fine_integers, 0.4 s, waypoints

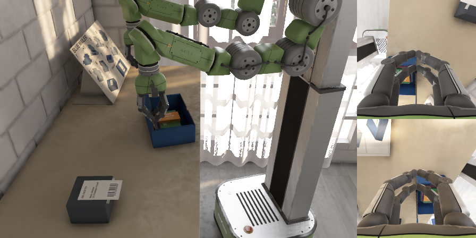R 579 -215 202, -2 0 -100, -100 1 2, 0, tips 19 -4 146, 18 8 146, -18 6 146, -18 -6 146. L 584 203 202, -2 0 -100, 100 -2 -2, 0, tips 19 4 146, 18 -8 147, -18 -6 146, -18 6 146. Base. Camera 696 1066 754, -18 -82 -55, -97 23 -2
57932,-21469,20223,21980,-22230,-234,0,1851,-443,14623,1842,840,14611,-1842,650,14631,-1842,-608,14627,58358,20284,20247,-22320,-21904,262,0,1852,420,14636,1842,-840,14657,-1842,-617,14616,-1842,620,14625,0,0,0

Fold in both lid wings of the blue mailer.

57852,-16181,18528,21979,-22233,-228,0,1795,288,14244,1842,-221,14111,-1842,-497,14055,-1842,590,14034,58206,14859,18650,-22324,-21910,230,0,1852,76,14525,1842,-429,14480,-1842,-107,14382,-1842,109,14391,-2,0,3
